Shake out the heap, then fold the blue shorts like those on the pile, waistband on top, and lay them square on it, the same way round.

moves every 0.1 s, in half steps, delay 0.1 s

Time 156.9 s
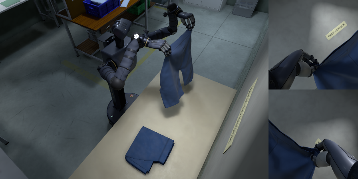C550 R543687476559577476572436472000t516548621i522561626m504557625r488552622l473555609e460712438 L591687542540577450452564560000t520454622i531445626m504449625r487453622l473451609e574735618

hold
hold
hold
hold
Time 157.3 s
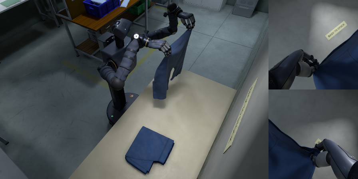C550 R543688476559577476572436472000t516548621i522561626m504557625r488552622l473555609e460712438 L591687542540577450452564560000t520454622i531445626m504449625r487453622l473451609e574735618

hold
hold
hold
hold
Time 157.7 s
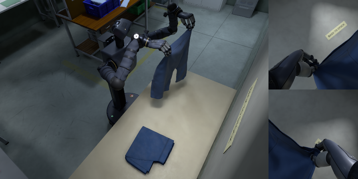C550 R543688476559577476572436472000t516548621i522561626m504557625r488552622l473555609e460712438 L591687542540577450452564560000t520454622i531445626m504449625r487453622l473451609e574735618

hold
hold
hold
hold
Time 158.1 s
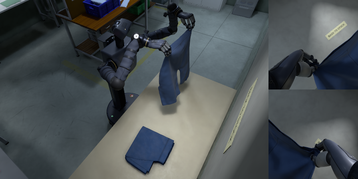C550 R543688476559577476572436472000t516548621i522561626m504557625r488552622l473555609e460712438 L591687542540577450452564560000t520454622i531445626m504449625r487453622l473451609e574735618

hold
hold
hold
hold
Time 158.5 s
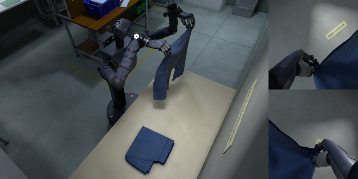C550 R543688476559577476572436472000t516548621i522561626m504557625r488552622l473555609e460712438 L591687542540577450452564560000t520454622i531445626m504450625r487453622l473451609e574735618

hold
hold
hold
hold
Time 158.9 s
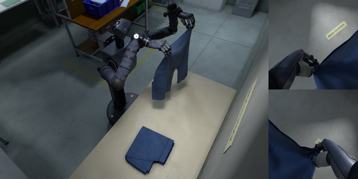C550 R543688476559577476572436472000t516548621i522561626m504557625r488552622l473555609e460712438 L591687542540577450452564560000t520454622i531445626m504449625r487453622l473451609e574735618

hold
hold
hold
hold
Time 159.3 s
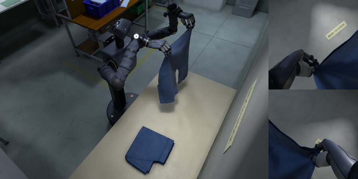C550 R543688476559577476572436472000t516548621i522561626m504557625r488552622l473555609e460712438 L591687542540577450452564560000t520454622i531445626m504449625r487453622l473451609e574735618

hold
hold
hold
hold
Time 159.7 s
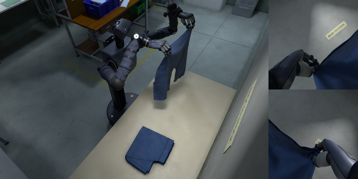C550 R543688476559577476572436472000t516548621i522561626m504557625r488552622l473555609e460712438 L591687542540577450452564560000t520454622i531445626m504450625r487453622l473451609e574735618

hold
hold
hold
hold
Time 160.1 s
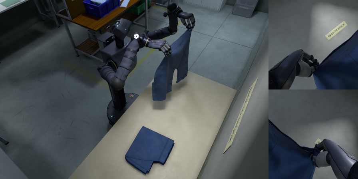C550 R543688476559577476572436472000t516548621i522561626m504557625r488552622l473555609e460712438 L591687542540577450452564560000t520454622i531445626m504449625r487453622l473451609e574735618

hold
hold
hold
hold
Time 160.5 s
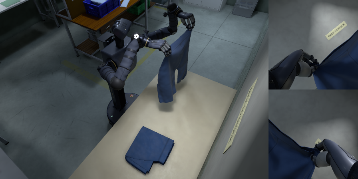C550 R543688476559577476572436472000t516548621i522561626m504557625r488552622l473555609e460712438 L591687542540577450452564560000t520454622i531445626m504449625r487453622l473451609e574735618

hold
hold
hold
hold
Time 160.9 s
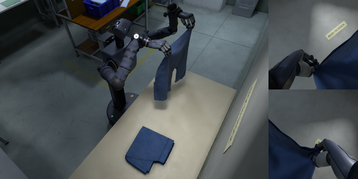C550 R543688476559577476572436472000t516548621i522561626m504557625r488552622l473555609e460712438 L591687542540577450452564560000t520454622i531445626m504449625r487453622l473451609e574735618

hold
hold
hold
hold
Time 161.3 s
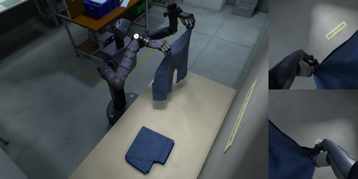C550 R543688476559577476572436472000t516548621i522561626m504557625r488552622l473555609e460712438 L591687542540577450452564560000t520454622i531445626m504449625r487453622l473451609e574735618

hold
hold
hold
hold
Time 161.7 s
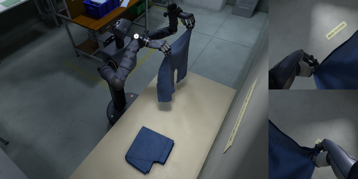C550 R543688476559577476572436472000t516548621i522561626m504557625r488552622l473555609e460712438 L591687542540577450452564560000t520454622i531445626m504449625r487453622l473451609e574735618

hold
hold
hold
hold
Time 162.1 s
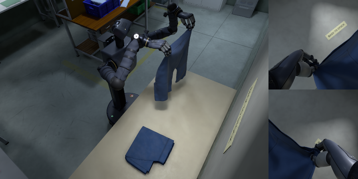C550 R543688476559577476572436472000t516548621i522561626m504557625r488552622l473555609e460712438 L591687542540577450452564560000t520454622i531445626m504449625r487453622l473451609e574735618

hold
hold
hold
hold
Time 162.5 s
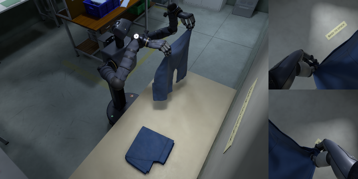C550 R543688476559577476572436472000t516548621i522561626m504557625r488552622l473555609e460712438 L591687542540577450452564560000t520454622i531445626m504449625r487453622l473451609e574735618

hold
hold
hold
hold
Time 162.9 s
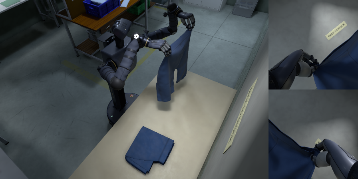C550 R543688476559577476572436472000t516548621i522561626m504557625r488552622l473555609e460712438 L591687542540577450452564560000t520454622i531445626m504449625r487453622l473451609e574735618

hold
hold
hold
hold
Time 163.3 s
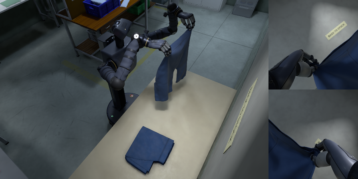C550 R543688476559577476572436472000t516548621i522561626m504557625r488552622l473555609e460712438 L591687542540577450452564560000t520454622i531445626m504449625r487453622l473451609e574735618

hold
hold
hold
hold
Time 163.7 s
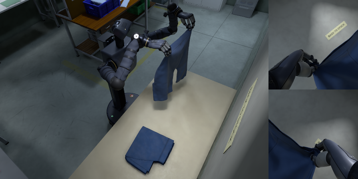C550 R543688476559577476572436472000t516548621i522561626m504557625r488552622l473555609e460712438 L591687542540577450452564560000t520454622i531445626m504449625r487453622l473451609e574735618

hold
hold
hold
hold
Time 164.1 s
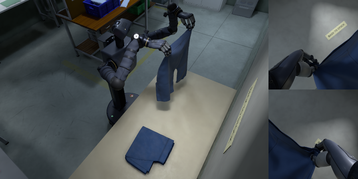C550 R543688476559577476572436472000t516548621i522561626m504557625r488552622l473555609e460712438 L591687542540577450452564560000t520454622i531445626m504449625r487453622l473451609e574735618

hold
hold
hold
hold
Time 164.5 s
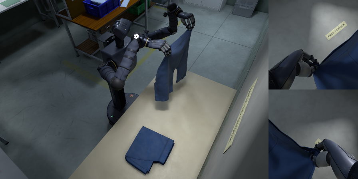C550 R543688476559577476572436472000t516548621i522561626m504557625r488552622l473555609e460712438 L591687542540577450452564560000t520454622i531445626m504449625r487453622l473451609e574735618

hold
hold
hold
hold
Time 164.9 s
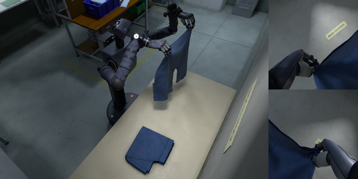C550 R543688476559577476572436472000t516548621i522561626m504557625r488552622l473555609e460712438 L591687542540577450452564560000t520454622i531445626m504449625r487453622l473451609e574735618

hold
R526500480500500498500 L528500480
R560500457 L560502453498502500500
R602506426500500498500 L603508422
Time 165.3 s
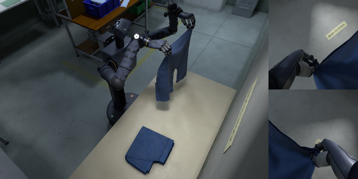C550 R545687475560577476571436472000t516548621i522561626m504557625r488552622l473555609e461712438 L593687541540577450452564560000t520454622i531445626m504449625r487453622l473451609e574736617

R635512401 L635512401
R648524390498500498500e553536516 L646524390498500498500
R648532390498500496500e564534527 L646532392
R637548399e565532536 L637546401496498496500
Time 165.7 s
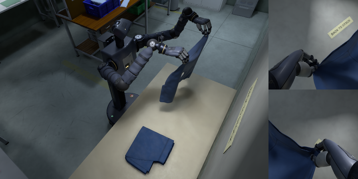C550 R571690456560577477571436472000t516548621i522561626m504557625r488552622l473555609e469718441 L620690521539577449453564560000t520454622i531445626m504450625r487453622l473451609e577736601

R620570412498500496500e553530533 L620568412
R584598437497500494500e526540506 L583598439
R532626473 L532624479496498496500
R481646512500500502500 L483644517502498500500e504606573
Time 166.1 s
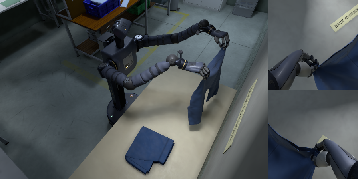C550 R597706436561576476570435472000t516548621i522561626m504557625r488552622l473555609e480725446 L646706501540576448453565560000t520454622i531445626m504450625r487453622l473451609e578739585

R442656545505500512500 L440654545509500509500e496596602
R414658565508500521500 L412656565517500513500
R399656576510500525500 L398656574521500516500
R393652577510500525500 L393652577521500518500
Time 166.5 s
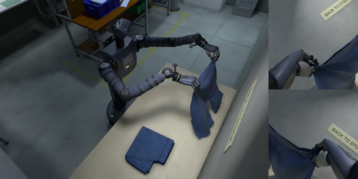C550 R587740444555581479575441470000t516548621i522561626m504557625r488552622l473555609e470742435 L636740509537581454450559563000t520454622i531445626m504450625r487453622l473451609e576761606

R393648579510500525500 L391648579521500518500
R395644578510500525500 L393642579519502518500
R397640576508500521500 L397636578517502515500
R404630570506500519500 L404628572515500511500e444462600
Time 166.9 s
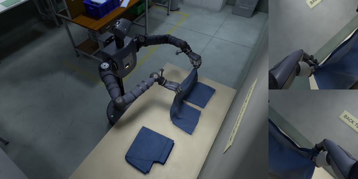C550 R564773461540590485584457467000t516548621i522561626m504557625r488552622l473555609e459756430 L612774526527590466444543571000t520454622i531445626m504450625r487453622l473451609e565768633

R412620563505500516500 L410620565513500511500
R421610558505500516500 L419608559513500511500
R427598554507500517500 L425598556513500511500
R434586551507500517500 L432586550513500511500
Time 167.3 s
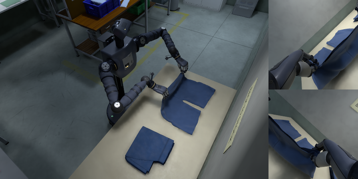C550 R543800476530595489588468465000t516548621i522561626m504557625r488552622l473555609e452769430 L592800541520595475441532574000t520454622i531445626m504450625r487453622l473451609e554760651

R442576543505500516500 L440574545513500511500
R449562538505500516500 L449562538513500511500
R455552534505500514500 L455552534513500511500
R461540529507500515500 L461542531513500509500
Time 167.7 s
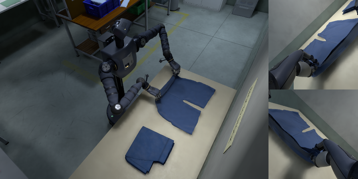C550 R530818486519598493591480464000t516548621i522561626m504557625r488552622l473555609e450777433 L578817551512598484439520577000t520454622i531445626m504450625r487453622l473451609e551753656

R468530525507500515500e499520510 L468530523513500509500
R479518516503500512500i498479492e503516508 L479518516509500509500
R492508505501500506500e502506502 L491506507
R498500500
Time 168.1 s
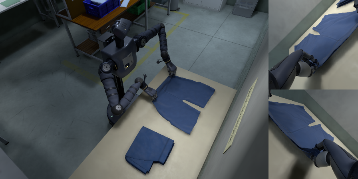C550 R522825492509600497593490463000t516548621i521561626m504557625r488552622l473555609e450782435 L571825557506600492438509578000t520454622i531445626m504450625r487453622l473451609e550752656

hold
hold
Rt503521489 L500500500
hold
hold
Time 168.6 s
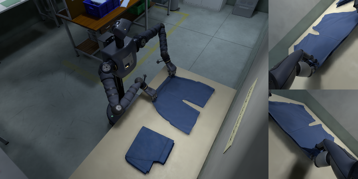C550 R522825492508600497593491463000t516548621i521561626m504557625r488552622l473555609e450782434 L570825557505600493438509578000t520454622i531445626m504450625r487453622l473451609e550752656

hold
Rl499499500
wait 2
B499500500
B490500500
B476500500
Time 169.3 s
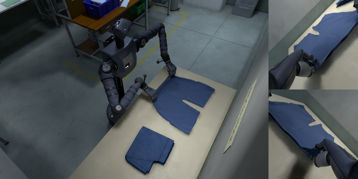C550 R522825492508600497593491463000t516548621i521561626m504557625r488552622l472554609e450782435 L570825557505600493438509578000t520454622i531445626m504450625r487453622l473451609e550752656

B461500500
L491494507500500498500 B451500501
B446500501
B447500501
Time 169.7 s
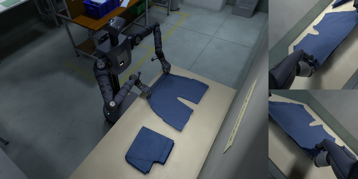C550 R507825504508600497593491463000t516548621i521561626m504557625r488552622l472554609e438782444 L556825569505600493438509578000t520454622i531445626m504450625r487453622l473451609e538752666

B453500500
B463500500
B478500500
hold
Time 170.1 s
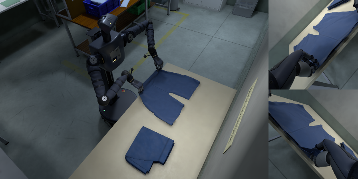C550 R492824516509600497593491463000t516548621i521561626m504557625r488552622l472554609e422782457 L540824581506600493438509578000t520454622i531445626m504450625r487453622l473451609e521752678

hold
hold
hold
hold
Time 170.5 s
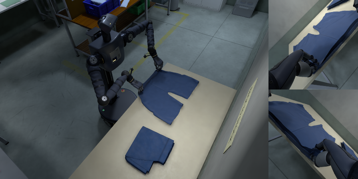C550 R493825515508600497593492463000t516548621i521561626m504557625r488552622l472554609e421782458 L541825580505600493438508578000t520454622i531445626m504450625r487453622l473451609e520752680

hold
hold
hold
hold
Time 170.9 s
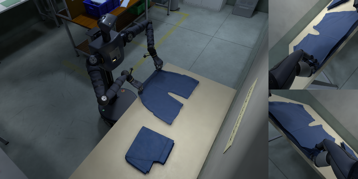C550 R492825515508600497593491463000t516548621i521561626m504557625r488552622l472554609e421782458 L541825581505600493438509578000t520454622i531445626m504450625r487453622l473451609e520752680

R498502502497504494500e510486497 L498502502494500496500
R497504508495508490500e545438488 L498504504489502493500
R497506510495508488500e587376491 L496508506489504491500
R496510506493510487500e613348513 L496510506489504491500
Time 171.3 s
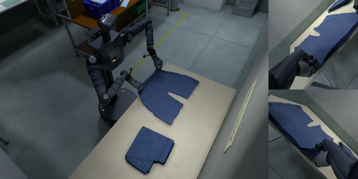C550 R492825516514599494591485460000t515548621i521561626m504557625r488552622l472554609e425776457 L540825581509599488439515578000t520454622i531445626m504450625r487453622l473451609e519750680

R494512501491510489500e619358546 L494512505487502491500
R492512499491512489500e607394565 L494514505485502489500
R492514499491512487500e588436572 L494514505485504489500
R492516503491512485500e573476568 L494514505485504489500
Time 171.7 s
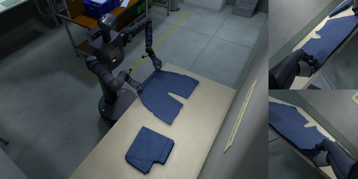C550 R491828517523596487585473455000t515548621i521562626m504557625r488552622l472554609e449747465 L539828582516596477443528577000t520454622i531444626m504450625r487453622l473451609e519748681

R492516503491512485500e555506559 L494516505485504489500
R494514505491512487500e544520550 L494514505485504489500
R494514505491512487500 L494514505485504489500
R492512505491512485500e525538534 L496510504485504489500
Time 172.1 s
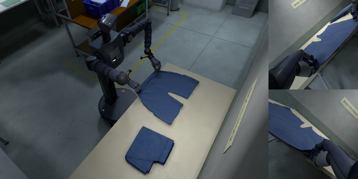C550 R490831517531593479578462450000t515548621i521562626m504557625r488552622l472554609e462746478 L538831582522592467447539575000t520454622i531444626m504450625r487453622l473451609e518749681

R492510505493510487500t503520489e521532534 L496508504487504491500
R494504505497506494500t502511495i500484494m500494497r500502500l500502500 L498504502493502493500
R494500503498502498500t500493501i500495498m500501499r500507500l499506500
R492498501t500483503i500501499m500505500r500510500l500508500
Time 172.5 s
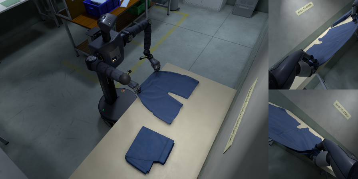C550 R489832518538588472571453447000t516548621i522561626m504558625r488554622l472555609e466753484 L537833583528587458452550572000t520454622i531444626m504449625r487453622l473451609e518751681

R492498501t499483503i499501499l500508500
R492498501t499481502i500508500m500509500r500508500l501508500
R492498501t500492501i500505500m500505500l501507500
R494498501t500492500i500508500m500508500r500508500l500510500
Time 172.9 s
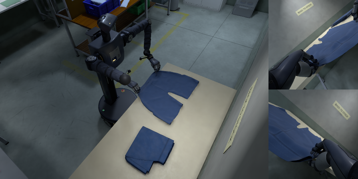C550 R487832518538588472571453447023t515527624i521565625m504565625r488565622l472565609e466753484 L537833583528587459452550572000t520454622i531444626m504450625r487453622l473451609e518751681

R494496501t500497500m500505500l500507500
R492496501t500493500i500508500m500508500r500508500l500509500
R494496500t500496500i500505500m500504500r500504500l500505500
R494496500t500492500i500508500m500508500r500508500l500507500
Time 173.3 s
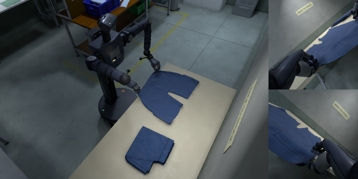C550 R486831519538588472571453447037t515521624i521573625m504573625r488574622l473576609e466754484 L537832583528587459452550572000t520454622i531444626m504450625r487453622l473451609e518751681

R494492498502500502500t500495500i500504500m500504500r500504500l500504500
R497484494504498504500t500495500i500505500m500505500r500505500l500504500
R499476490505496508500t500497500m500503500r500503500l500503500
R501468488505494510500
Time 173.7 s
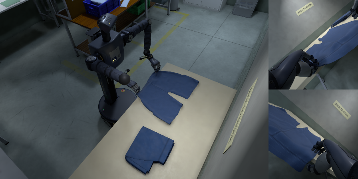C550 R485829518536590474573456447049t515515624i521579625m504579625r488580622l473582609e465751483 L537832583528587459452550572000t520454622i531444626m504450625r487453622l473451609e518751681

R501464486507494509500t500498500i500502500m500502500r500502500l500502500
R501462486507494509500
R501460486505494508500t500498500i500502500r500502500l500501500e463442463
R501460484505494510500m500501500l500501500e448454451 L500500500
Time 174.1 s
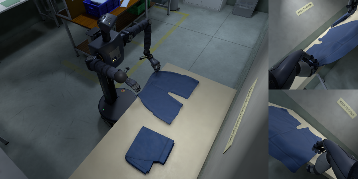C550 R485821515530593480578464449054t515513624i521581625m504582625r488582622l473584609e460738476 L537832583528587459452550572000t520454622i531444626m504450625r487453622l473451609e518751681

R503460482505494508500e442460451
R512458475506494504500e439448459
R519456467504492502500e436438469
R527452462500492502500e432436472
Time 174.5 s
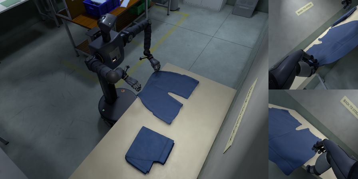C550 R487812510526595485582470451056t515512624i521582625m504582625r488583622l473585609e448727467 L537833583528587459452550572000t520454622i531444626m504450625r487453622l473451609e518751681

R532452458500492502500e428446474
R536450455502492502500e417470465
R536450453502492502500e413496459
R536452451502494502500e419510461
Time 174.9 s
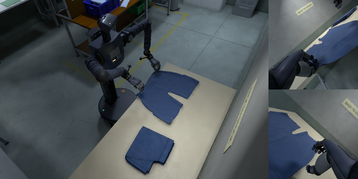C550 R494801501525596487586472457056t515512624i521582625m504582625r488583622l473585609e432716460 L538832583528587459452550572000t520454622i531444626m504450625r487453622l473451609e518751681

R536456453502494502500e434510472
R534460459500492500500e451498486
R531462462500492500500
R527468468502492502500
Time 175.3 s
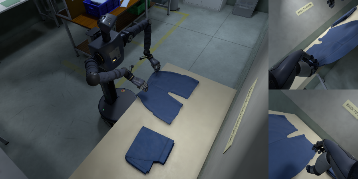C550 R501792491524596489588473461056t515512624i521582625m504582625r488583622l473585609e417717454 L537832583528587459452550572000t520454622i531444626m504450625r487453622l473451609e518751681

R518476477502494502500
R509488489
R502498496
hold
